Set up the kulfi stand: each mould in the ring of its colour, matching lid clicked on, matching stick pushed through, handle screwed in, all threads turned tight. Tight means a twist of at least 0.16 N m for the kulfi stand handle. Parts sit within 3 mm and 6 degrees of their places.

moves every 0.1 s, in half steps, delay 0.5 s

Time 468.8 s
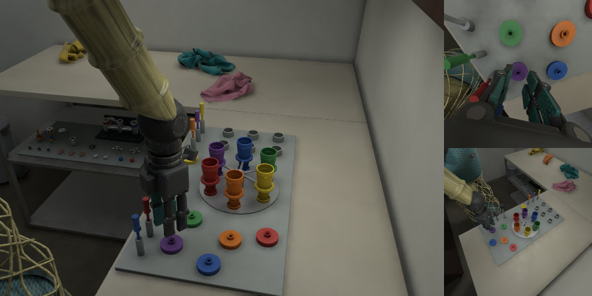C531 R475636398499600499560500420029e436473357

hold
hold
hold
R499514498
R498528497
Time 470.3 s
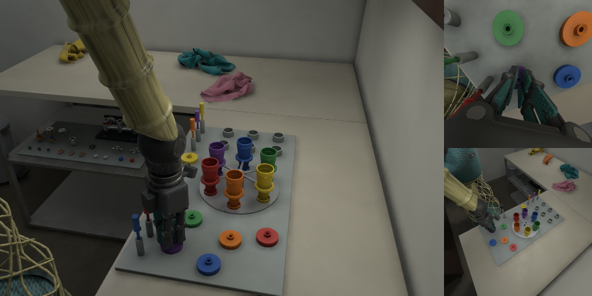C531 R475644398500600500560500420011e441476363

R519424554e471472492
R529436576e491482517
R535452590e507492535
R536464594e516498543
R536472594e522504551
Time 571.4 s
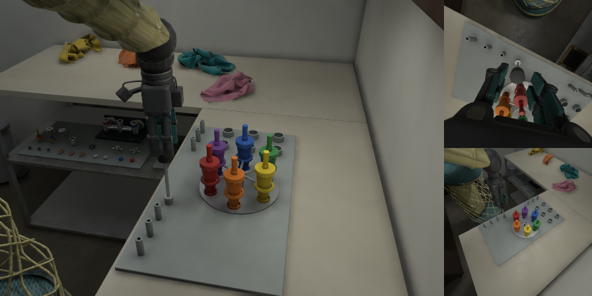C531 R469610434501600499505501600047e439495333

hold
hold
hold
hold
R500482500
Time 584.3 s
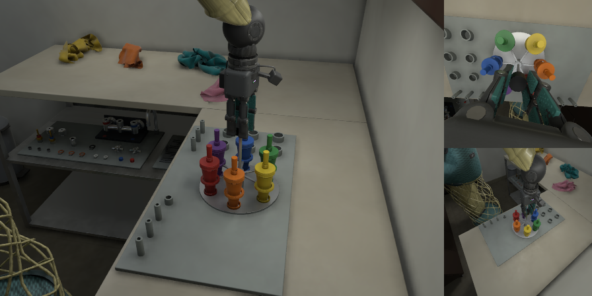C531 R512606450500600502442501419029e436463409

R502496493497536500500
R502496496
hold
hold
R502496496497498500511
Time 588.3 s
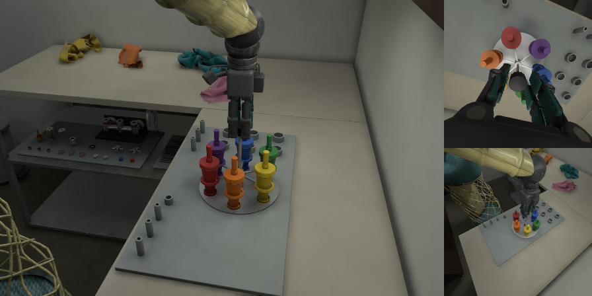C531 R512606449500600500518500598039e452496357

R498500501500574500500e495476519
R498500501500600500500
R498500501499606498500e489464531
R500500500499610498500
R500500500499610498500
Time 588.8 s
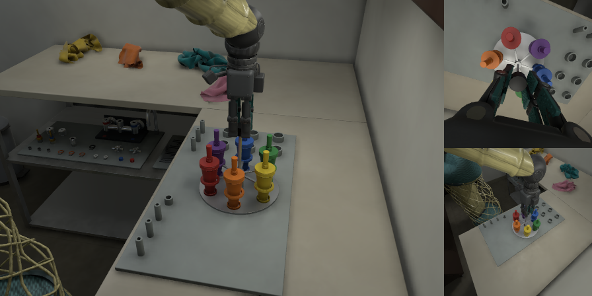C531 R512606449500600500527500596029e452495358

R500500500499608498500e487458545
R500500500499610498500
R500500500497608500500
R500500500497610500500e484456561
R500500497497610500500
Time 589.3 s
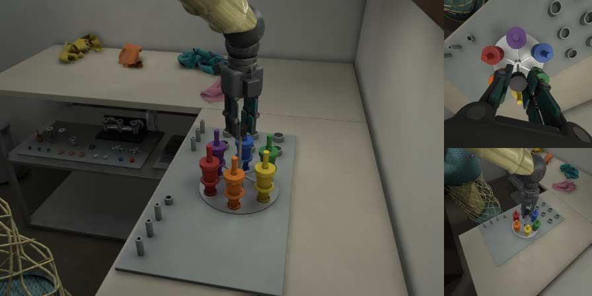C531 R512606449500600500598500519029e449486367

R500498497497608500500
R502498499497610500500e478462573
R500498497497610500500
R500498497497608500500
R502498496496608498500e476470583
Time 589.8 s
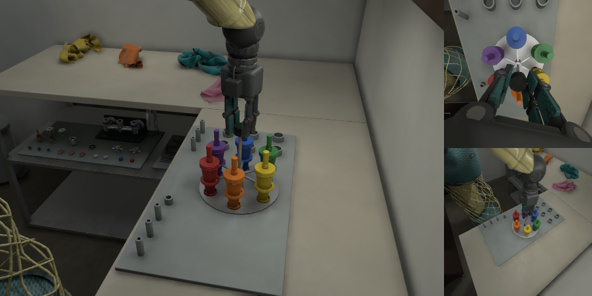C531 R512606449500600501574501433029e445474381

R502498496496610498500
R502498496497610500500
R502498496496610501500
R501498494496610501500e475488591
R501496494496610501500
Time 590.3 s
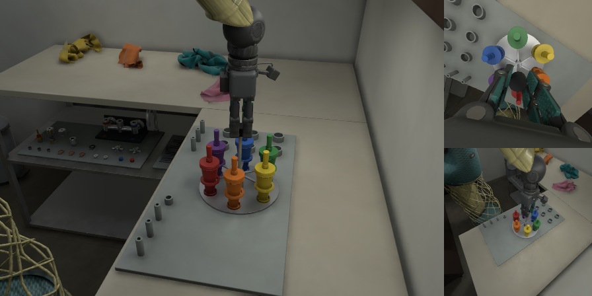C531 R512606449500600501470501405029e439466399

R502496493496610501500
R501496494496580501500
R502496496497536500500
Re498500507
R503496498
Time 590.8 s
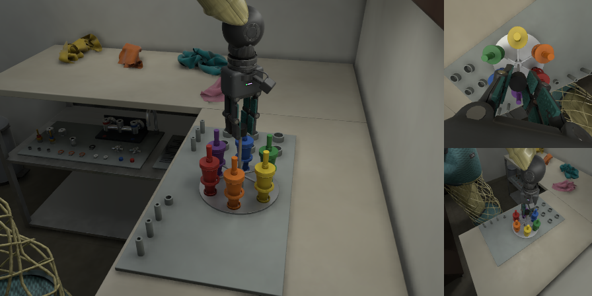C531 R512606450500600502405501468029e432462421

hold
hold
R503496498499498498511
hold
hold
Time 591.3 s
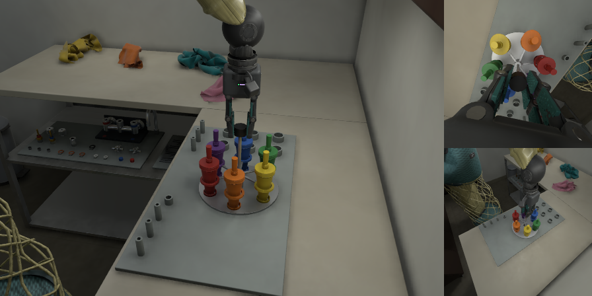C531 R512606449500600501400500505029e430462430

hold
hold
R498500501498472501500
R498500501498432501500
R500500500500406500500e523502426
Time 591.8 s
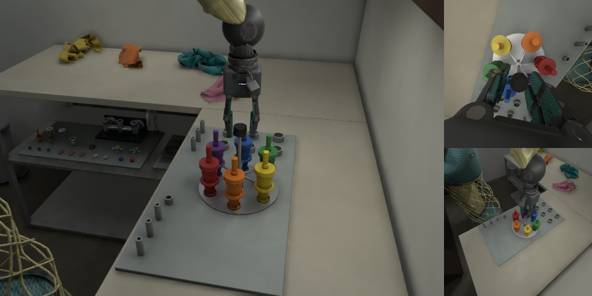C531 R512606449500600500400500505040e429462430

R500500500501400502500
R500500500501400502500
R498500501500400500500
R498500501500400500500e520516426
R498498501500400500500
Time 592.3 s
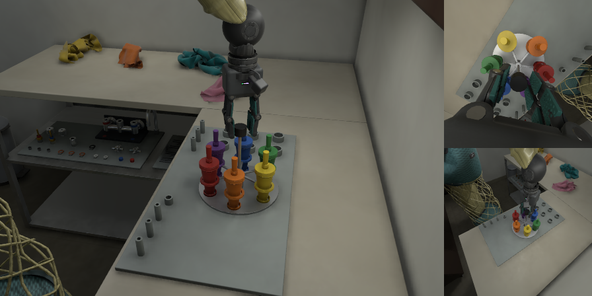C531 R512606449500600499408500462040e432462421

R500500500500400500500
R498500501498400501500e524528427
R498500501498402501500
R498500501501400502500
R498502501501400502500
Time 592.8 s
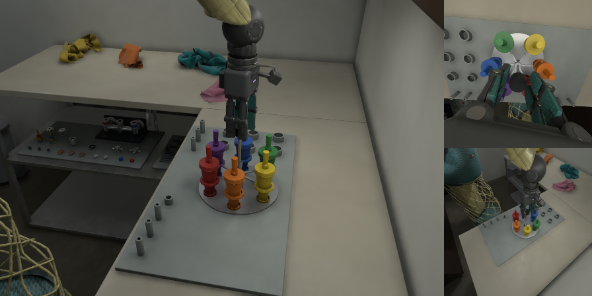C531 R512606449500600500478500403040e438465401

R500500503500400500500e519538440
R500500503500400500500
R498500501500400500500
R498500501500400500500
R498500501500400500500e516542452
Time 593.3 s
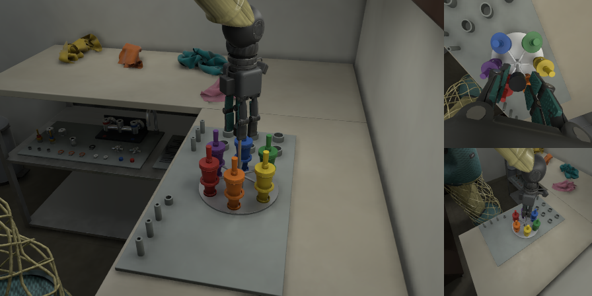C531 R512606449500600500573500432040e444473383

R498500501500400500500
R500500500500400500500
R500500503500400500500e513540464
R498500501498400501500
R500500500498400501500
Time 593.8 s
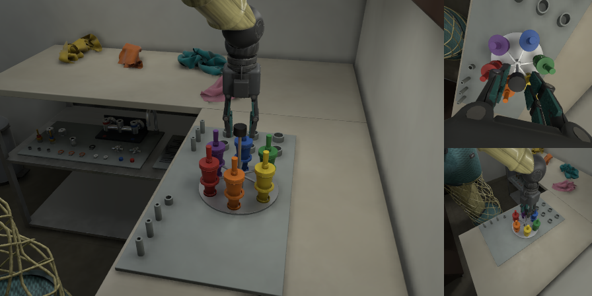C531 R512606449501600500599499512040e449484369

R498500501501400502500e511536471
R498500501501426502500
R498500501500466500500
hold
hold
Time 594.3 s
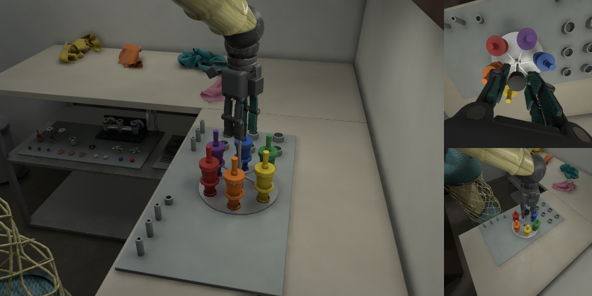C531 R512606449500600499540500592040e452494360

hold
hold
hold
hold
R500498500500500500460
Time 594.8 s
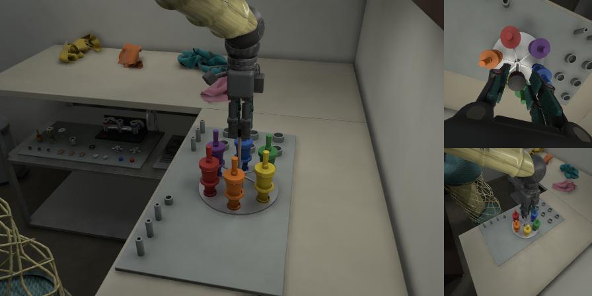C531 R512606449500600500516500599040e453497357

hold
hold
hold
hold
R501500504500526500500
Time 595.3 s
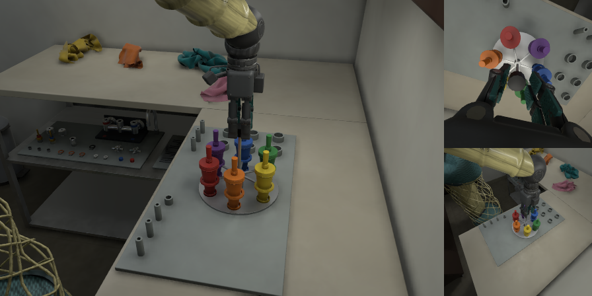C531 R512606449500600500516500599035e453497357

R501500504500568500500e495482517
R501500504500594497500
R501500504500600497500e491466527
R501500504500600500500
R501500504500602500500e490464536
R501500504499604498500
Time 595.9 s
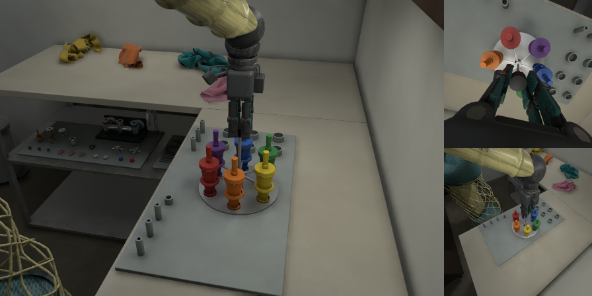C531 R512606449500600500539500592029e452495359

R501500504499602498500e488462543
R502500503499602498500
R502500503502602499500
R502500503500602497500e484460551
R502500503499602498500
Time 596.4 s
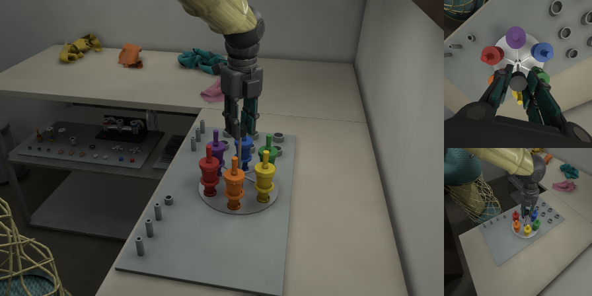C531 R512606449500600500595500531029e449485367

R501500502499602498500
R503500500499602498500e479460564
R503498500498602497500
R502498499498604497500e478466573
R503498498498602497500
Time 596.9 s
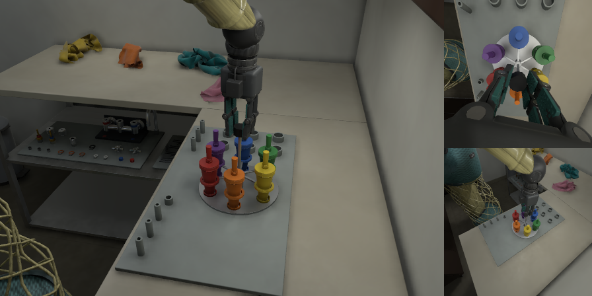C531 R512606449499600500574501433029e445476380

R503498498497602500500
R503498498497602500500
R503498498496602498500e474480584
R503498498496602498500
R503498498497602500500
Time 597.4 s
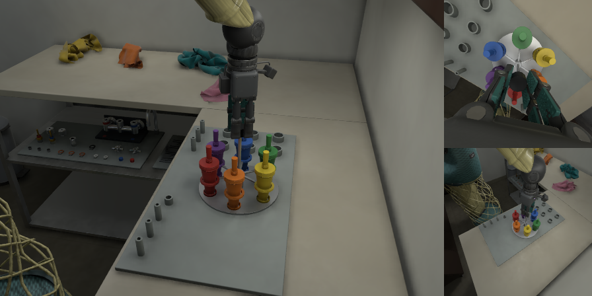C531 R512606449500600501497501400029e440467396

R503498498497602500500
R503498498496602498500e477496584
R505496496496578498500
R503496498497538500500
hold
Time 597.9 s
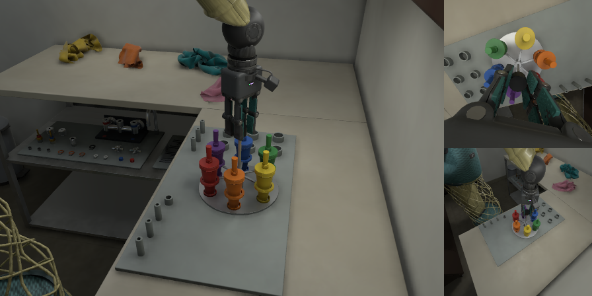C531 R512606449499600501417500444029e434462416

hold
R504498499
hold
hold
R504498499502504499526
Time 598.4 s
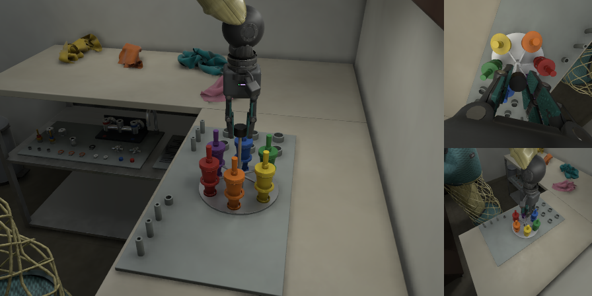C531 R512606449499600500400499502029e430462428

hold
hold
hold
R497496502
R498482501
R500464500
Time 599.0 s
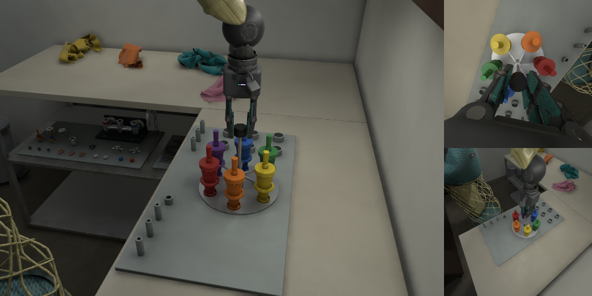C531 R512606449500600501400500503046e431462428

R500438500
R497420500
R498420501
R498432501
R500454500498500501500
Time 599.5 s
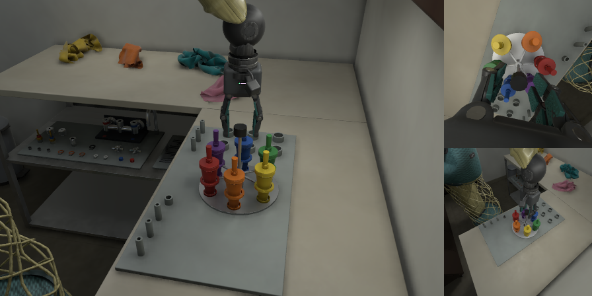C531 R512602449500600501400500504055e428460428

R502474499
R502488499
hold
R498500501
hold
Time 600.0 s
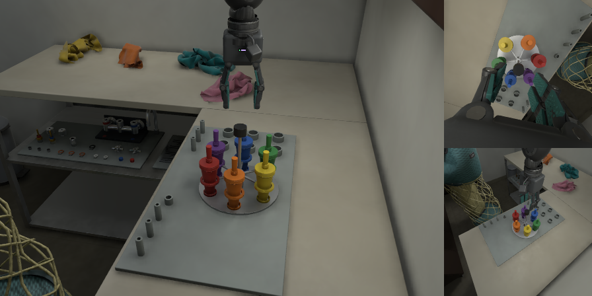C531 R512585449500600501400500504055e419452426

hold
hold
hold
hold
hold
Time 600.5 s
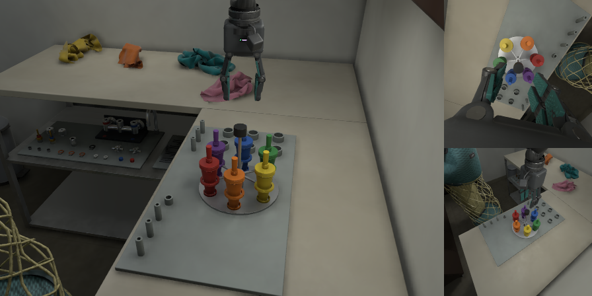C531 R512582449500600500400500504055e419452426

hold
hold
hold
hold
hold
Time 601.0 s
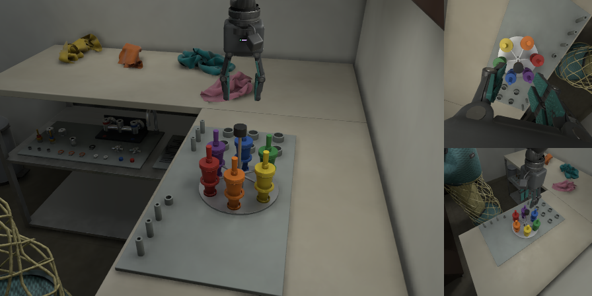C531 R512582449500600500400500504055e419452426

hold
hold
hold
hold
hold
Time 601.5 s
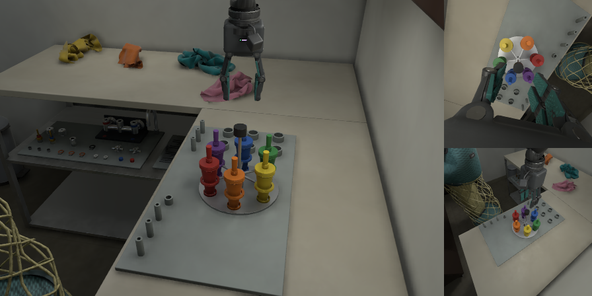C531 R512582449500600500400500504055e419452426

done
